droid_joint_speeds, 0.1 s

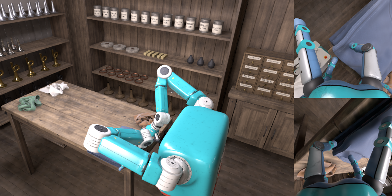R joints 111 43 -111 144 53 -70 128, 346 -133 859, 47 3 -88, 88 7 47, 44, tips 0 -29 123, 95 0 109, 0 29 123, -92 0 112. L joints 105 32 -99 132 -118 81 132, 358 72 860, 49 4 -87, 87 6 49, 44, tips 0 29 123, 95 0 110, 0 -29 124, -96 0 109. Torso joints 369. Base. Camera -116 827 1774, 38 -78 -50, -89 -45 3

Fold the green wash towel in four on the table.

[0.05, 0.07, 0.05, -0.01, 0.17, 0.11, -0.10, 0.66, 0.000, 0.000, 0.000, 0.000, 0.000, 0.000, 0.000, 0.000, 0.000, 0.000, 0.000, 0.000, 0.02, 0.03, 0.03, 0.04, 0.03, 0.02, 0.00, 0.66, 0.000, 0.000, 0.000, 0.012, 0.000, -0.008, 0.000, 0.000, 0.000, 0.000, 0.000, 0.000, 0.000, 0.000, 0.000, 0.00]
